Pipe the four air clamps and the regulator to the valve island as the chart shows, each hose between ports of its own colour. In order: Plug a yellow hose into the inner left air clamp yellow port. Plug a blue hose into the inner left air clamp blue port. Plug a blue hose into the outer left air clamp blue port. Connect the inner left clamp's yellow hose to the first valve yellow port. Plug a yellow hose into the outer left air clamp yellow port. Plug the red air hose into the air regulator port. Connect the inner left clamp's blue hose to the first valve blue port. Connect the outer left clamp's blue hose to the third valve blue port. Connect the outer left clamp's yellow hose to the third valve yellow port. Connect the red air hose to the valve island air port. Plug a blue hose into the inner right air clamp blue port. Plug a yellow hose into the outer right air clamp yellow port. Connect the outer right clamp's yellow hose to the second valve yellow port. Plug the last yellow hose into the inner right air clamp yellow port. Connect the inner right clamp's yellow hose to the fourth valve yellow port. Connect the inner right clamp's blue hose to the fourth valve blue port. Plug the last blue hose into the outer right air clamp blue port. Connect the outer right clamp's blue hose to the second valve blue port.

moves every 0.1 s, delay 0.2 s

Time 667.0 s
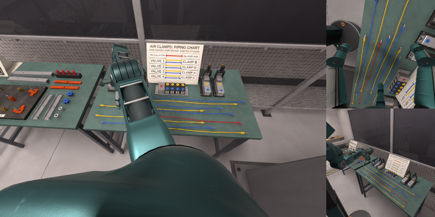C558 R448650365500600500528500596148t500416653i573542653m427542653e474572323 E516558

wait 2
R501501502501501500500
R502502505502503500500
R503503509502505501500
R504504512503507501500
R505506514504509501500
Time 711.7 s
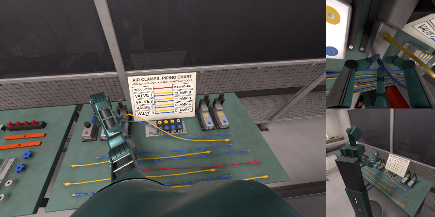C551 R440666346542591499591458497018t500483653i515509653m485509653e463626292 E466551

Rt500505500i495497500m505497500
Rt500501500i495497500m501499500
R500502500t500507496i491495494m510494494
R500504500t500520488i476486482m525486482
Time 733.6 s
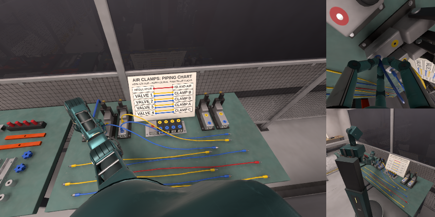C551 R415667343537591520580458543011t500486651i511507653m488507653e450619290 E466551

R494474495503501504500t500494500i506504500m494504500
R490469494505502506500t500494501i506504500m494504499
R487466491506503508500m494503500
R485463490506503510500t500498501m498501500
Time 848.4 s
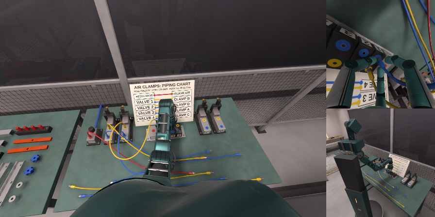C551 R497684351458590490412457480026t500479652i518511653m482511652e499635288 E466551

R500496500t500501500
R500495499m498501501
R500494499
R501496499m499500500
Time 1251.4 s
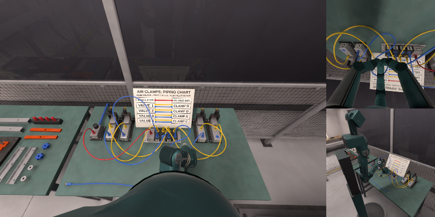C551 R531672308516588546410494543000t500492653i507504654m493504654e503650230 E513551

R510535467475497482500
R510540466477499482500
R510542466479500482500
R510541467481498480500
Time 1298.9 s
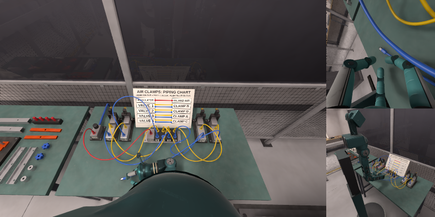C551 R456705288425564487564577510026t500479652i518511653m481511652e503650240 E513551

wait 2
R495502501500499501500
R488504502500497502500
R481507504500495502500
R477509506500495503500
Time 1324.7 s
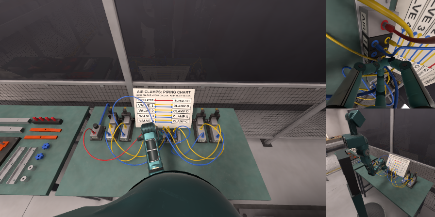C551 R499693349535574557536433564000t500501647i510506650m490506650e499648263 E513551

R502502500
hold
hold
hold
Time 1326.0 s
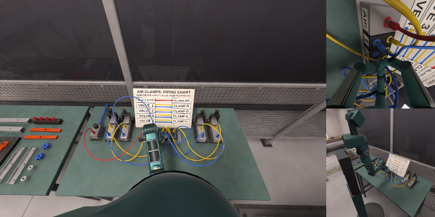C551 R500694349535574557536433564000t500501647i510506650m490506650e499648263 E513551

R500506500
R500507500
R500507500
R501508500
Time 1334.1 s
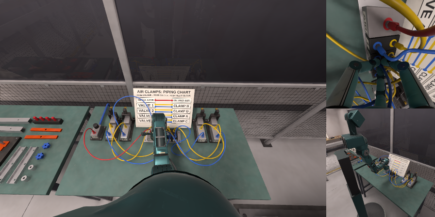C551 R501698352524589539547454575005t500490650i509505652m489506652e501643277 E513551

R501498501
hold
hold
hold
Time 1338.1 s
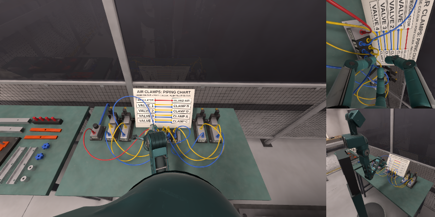C551 R493665339516564575562434543026t500479653i518510652m481511652e503650247 E513551

hold
hold
hold
hold
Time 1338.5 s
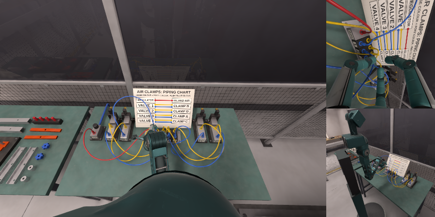C551 R493665339516564575562434543026t500479653i518510652m482511652e503650247 E513551

hold
R498499498500502504500t500496500i504502500m497502500
R495499496498504508500t500490500i508505500m492505500
R493497493496507515500t500485499i513507500m487507500
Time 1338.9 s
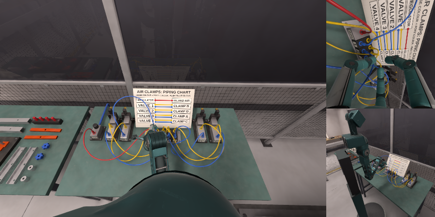C551 R493664338516564575564435542027t500479653i519511652m481511652e503650246 E513551

R490495490494509521500t500483499i515509500m485509500
R488494487491511526500t500482500i516509500m484509500
R486492486489513529500t500482500i517510500m483510500
R486490485487513530500t500483500i516509500m484509500
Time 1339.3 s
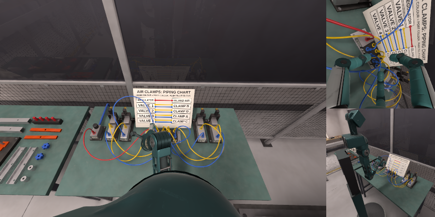C551 R489663334505574567584461537063t500459652i534520653m466520653e503650247 E513551

R486490484486512531500
R487489484485512531500
R488488484485512530500
R488487484484511530500
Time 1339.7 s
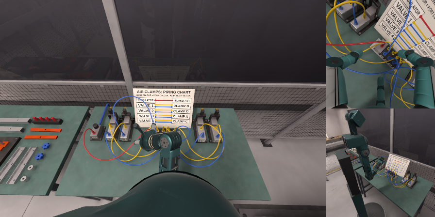C551 R481658326477583551597516519097t500443652i549528653m451528653e504650246 E513551

R488487484484510530500
R488487484483510530500
R489487484483510530500
R491488486485509527500
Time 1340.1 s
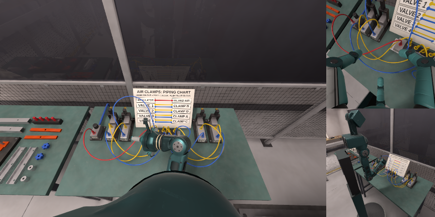C551 R475652318447576537581559495098t500443652i550529653m450529653e504650242 E513551

R492490488488507522500
R494493491491505516500
R496496494494504510500
R498498498497502505500
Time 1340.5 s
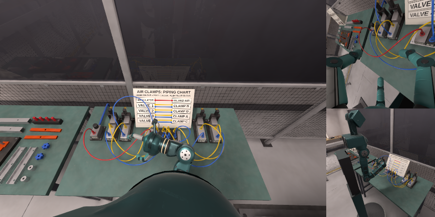C551 R472648314430564531560577478098t500443652i550529653m450529653e501650235 E513551

hold
hold
hold
R503502504500500498500t500504500i498499500m502499500
R506503509499499496500t500509500i493496500m507496500
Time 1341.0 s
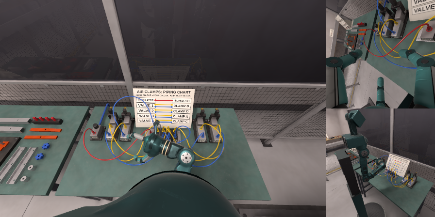C551 R471647313428562531556579475098t500443652i550529653m450529653e501650234 E513551

R511505516498499493500t500513500i490494500m510494500
R516506524497499489500t500512500i490494500m510494500
R521508530496499486500t500511500i490494500m510494500
R524509534496499485500t500512500i490494500m510494500
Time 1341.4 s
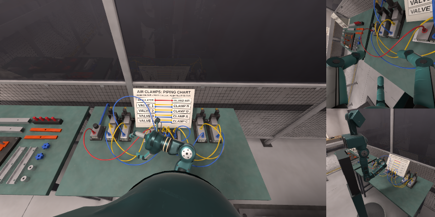C551 R475649318432568529563574474081t500453652i543525653m457525653e504650244 E513551

R525509536495498484500t500512500i490494500m511494500
R524509535495498483500t500512500i489494500m511494500
R524508535495499483500t500512500i489494500m511494500
R525508535495499483500t500512500i489494500m511494500
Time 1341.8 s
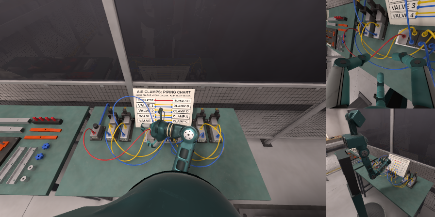C551 R486653333449583522578555471053t500467652i531518653m469518653e511647263 E513551

R526507535495498482500t500505500i490494500m509495500
R526507535494498481500t500504500i495497500m505497500
R526506534493497481500t500502499i497498498m503498498
R526505532493497481500t500509497i491495495m509495495
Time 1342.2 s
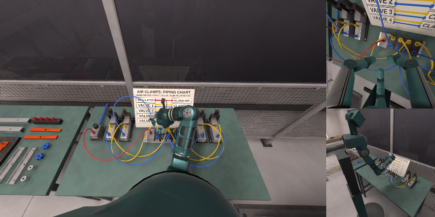C551 R497657348472595513590531470028t500479652i519511653m480511653e514640282 E513551

R523507526494497483500t500502499i496498498m504498498
R518510520495497487500t500505498i492495497m508496497
R513514513497497491500t500506497i490494496m510494496
R507518507499498494500t500497502i504502503m496502503
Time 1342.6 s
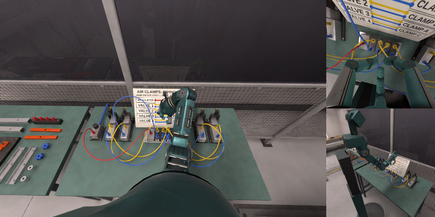C551 R509661360496600502596504473015t500484651i513508650m487508650e515630296 E513551

R503522502
R500523500
R500522500500500500500t500497501
R500518500
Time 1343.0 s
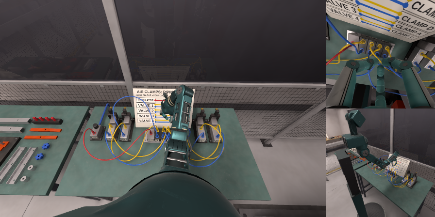C551 R512669362503600499597496475018t500482652i514508652m486508652e514630296 E513551

R500513500
R500509500
hold
hold
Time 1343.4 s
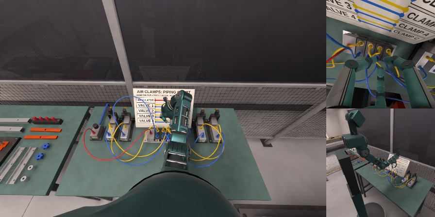C551 R512676362503600499597496475022t500480653i516509653m483510653e514631295 E513551

hold
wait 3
R500503500
R500507500
R500513499
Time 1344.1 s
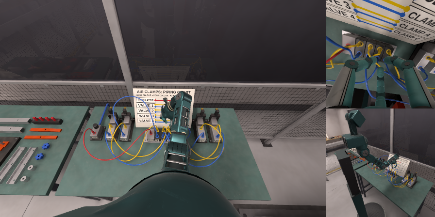C551 R512677363503600499597496475022t500480653i516509653m483510653e514631295 E513551

R500517500
R500519500
R500519500
R500519500
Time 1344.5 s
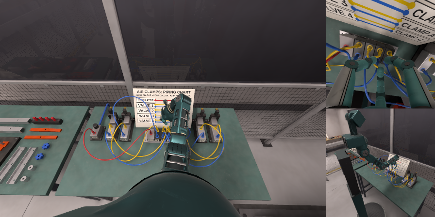C551 R512684362503600499597496475022t500480653i516509653m483510653e514631294 E513551

R500517500
R500515500
R500514500
R500512500
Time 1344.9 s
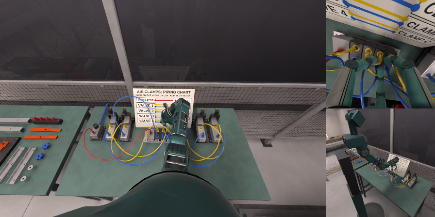C551 R512692362504600499597496475022t500480653i516509653m483510653e514632294 E513551

R500511500
R499508500
R499505500
R499503500
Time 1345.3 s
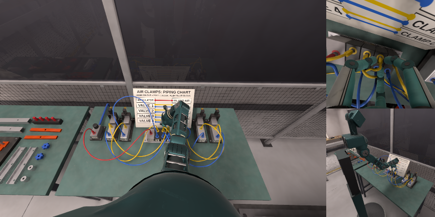C551 R512696362503600499597496475022t500480652i516509653m483510653e514631294 E513551

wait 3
Rm499501500
hold
hold
Rt500505500i495497500m504498500
hold
Rt500505500
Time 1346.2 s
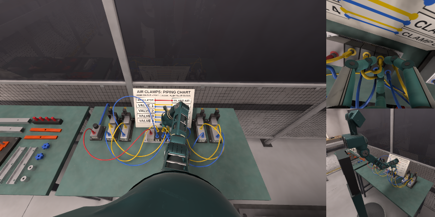C551 R512696363503600499597496475021t500481653i516509653m483510652e514631295 E513551

Rt500505500i495497500m505497500
Rt500505500i495497500m505497500
Rt500500499i495497500m505497500
Rt500499499i500500499m506497499
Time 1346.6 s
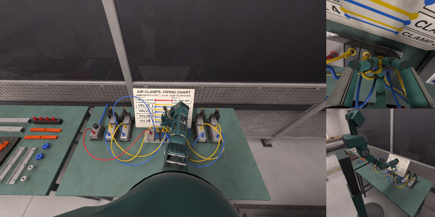C551 R511697363503600499597496475010t500487653i511506653m487507653e514631294 E513551

R500501499t500502499i497498498m503499499
Rt500515493i482489488m517490489
Rt500527485i468481474m530483475
Rt500529481i464479468m534480469
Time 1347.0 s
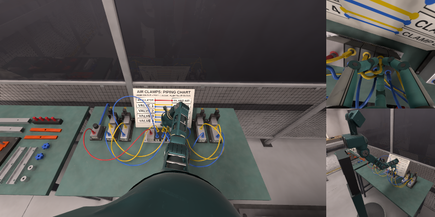C551 R511697363503600499597496475009t500486652i511506653m489506653e514632294 E513551

Rt500524486i470483476m528484477
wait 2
R500501500
R500502499
R501504499t500525484i468482474m530483475
R501508499t500528482i465480469m533481471
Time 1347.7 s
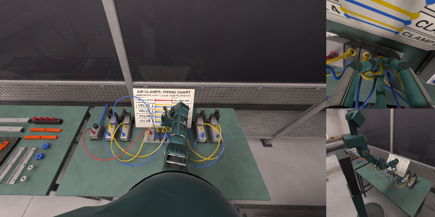C551 R512697363503600499597497475005t500489652i509505653m491505652e514632294 E513551

R500510499t500530479i463478465m535480467
R500512499t500531478i461478463m537479465
hold
hold
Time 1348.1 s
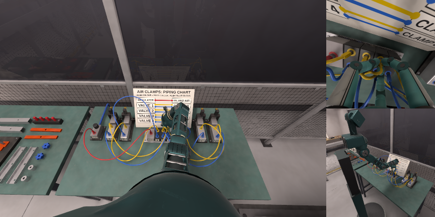C551 R512698364503600500597497475005t500489652i509505652m491505652e514631296 E513551

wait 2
R500509499
R500507499
R500504499
R500501499
R500500499
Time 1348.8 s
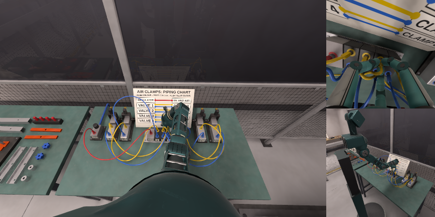C551 R512698363503600500597497475005t500489652i509505652m491505652e514631295 E513551

R500498499
hold
Rt500527482i466480470m532482472
Rt500523486i470483476m528484478
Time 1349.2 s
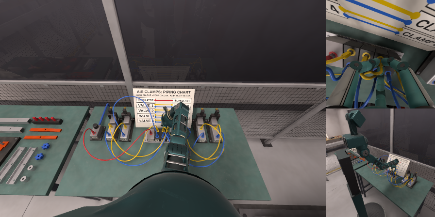C551 R512697362503600499597496475005t500489652i509505652m491505652e514632294 E513551

Rt500524485i468482474m529483476
Rt500529481i464479467m534480469
Rt500531477i461478462m537479464
hold
Rt500527482i466480470m532482472
Rt500523486i470483476m528484478
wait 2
R500499500t500521488i473484479m525485481
Rt500509494i486492489m513492490
Rt500496499i502501498m498501498
Rt500492500i508505499m492504500
R500497500t500491501i509505500m491505501
R500493499m492505501
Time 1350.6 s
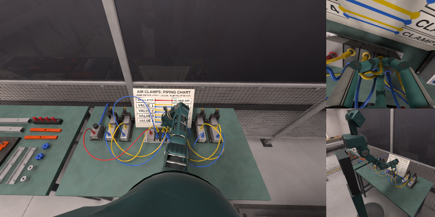C551 R512697362503600499597496475009t500486651i511506652m489506651e514631294 E513551

R499490499t500498500i503502501m493504501
R499486500m496502501
R499481500t500503499i497498499m503498499
R500477500t500507497i491495496m511494496
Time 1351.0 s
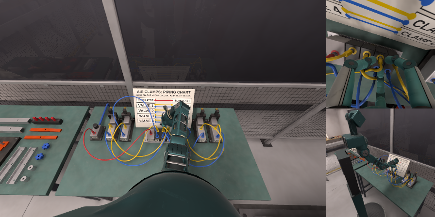C551 R512694363503600499597496475026t500479652i518511652m481511652e514632294 E513551

R500474499t500500501i499500500m502499500
R500472500t500501500i498499499m502499499
R500472500t500496502i504502502m496502502
R500472500
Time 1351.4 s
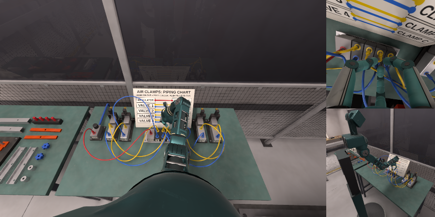C551 R511683362503600499597497475017t500483651i514508651m486508651e514632294 E513551

R500473500
R500475501
R500481500
R500488500
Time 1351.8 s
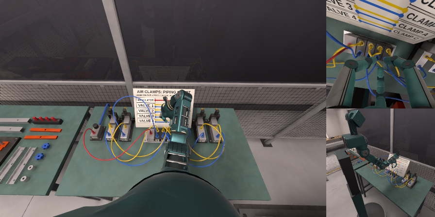C551 R511671362504600499597496475022t500480652i516509652m483510652e514630296 E513551

R501494500
hold
R500500500
hold
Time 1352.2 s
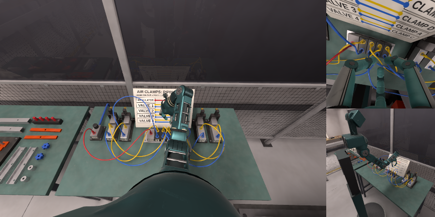C551 R512667362503600499597496475023t500480652i517510652m483510652e515629297 E513551

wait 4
R496501498501498500500
R491502495502496500500
R483504490503493500500
R476506487503491500500
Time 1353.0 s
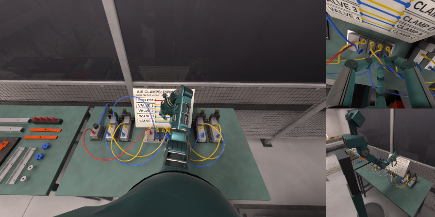C551 R510667361503600501597497478023t500480652i517510652m483510652e513630296 E513551

R470508484504488501500
R469510482504487501500
R473514485503488500500
R480517489501489499500
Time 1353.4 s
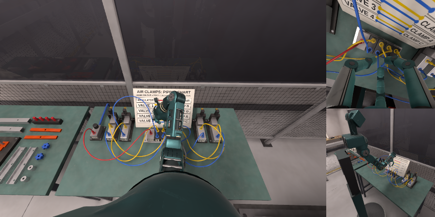C551 R496671354502600508600498496023t500480652i517510652m483510652e508636289 E513551

R488520494498492499500
R494522497496494499500
R498521500495495499500
R500519500496496498500
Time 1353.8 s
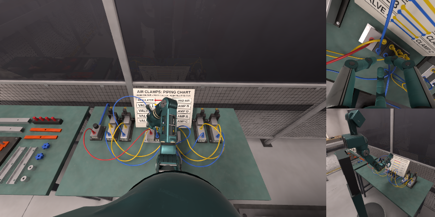C551 R492680352503600505600496508023t500480652i517510652m483510652e505638286 E513551

R500513501497498499500
R499508500498499500500
R500504500
hold
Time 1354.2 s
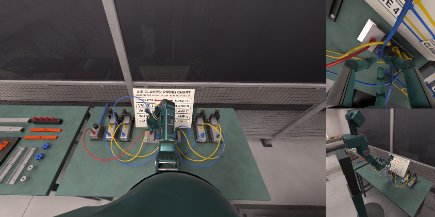C551 R492685352504600501599496511023t500480652i517510652m483510652e505636288 E513551

hold
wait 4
R500502500
R500505500500500499500
R500509500
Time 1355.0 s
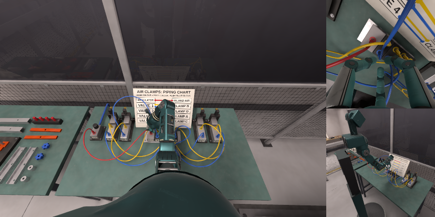C551 R492686352504600501599496511023t500480652i517510652m483510652e505636288 E513551

R500512500
R500514500
R500514500
R500514499
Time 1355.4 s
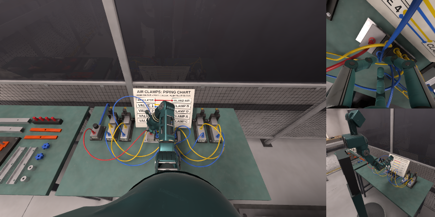C551 R492690352505600500599495511023t500480652i517510652m483510652e505637288 E513551

R500513500
R499510500
R499506500
hold
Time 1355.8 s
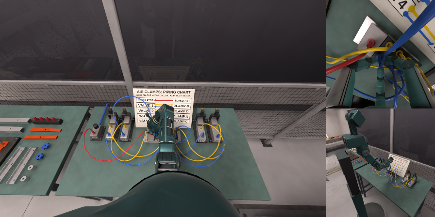C551 R492696352505600500599495511023t500480652i517510652m483510652e505637288 E513551

hold
hold
hold
hold
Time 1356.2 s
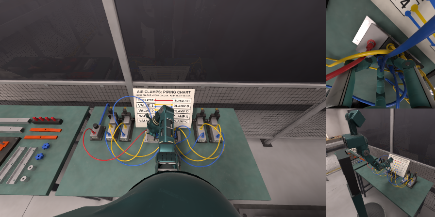C551 R491697352505600501599495511023t500480652i517510652m483510652e504637287 E513551

hold
hold
Rt500505500i497498500m504498500
hold
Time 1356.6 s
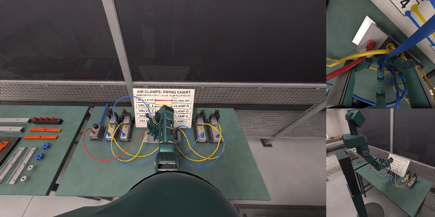C551 R491697352505600501599495511023t500480652i517510652m483510652e504637287 E513551

Rt500505500i496498500
Rt500505500i496498500m504498500
Rt500505500i496498500m504498500
Rt500505500i496498500m504498500
